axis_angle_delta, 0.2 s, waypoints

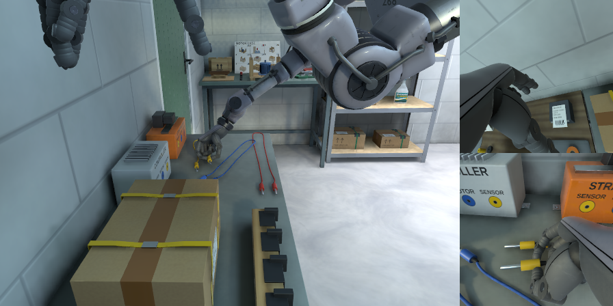R 330 -537 15, 21 52 -83, 82 -55 -14, 1, tips 13 34 108, 22 56 108, 5 44 68, -11 40 58, -27 38 54. L 603 155 474, 0 0 -100, -100 0 0, 96, tips 15 12 123, 26 -105 124, 5 -106 125, -16 -106 122, -40 -102 103. Base. Camera 640 466 498, -34 -85 -40, -93 38 -2

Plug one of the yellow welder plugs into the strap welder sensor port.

right position: 0.0 -0.2 1.0; rotation: 0.13 0.08 -0.99 6.6; gripper: 0.0; thumb: 0.4 0.9 -0.3; index: -0.1 -0.8 -0.3; middle: 0.0 0.0 -0.3; ring: 0.0 0.0 -0.1; little: 0.0 0.1 -0.2
left position: 0.0 0.0 0.0
base: 0.0 0.0 0.0
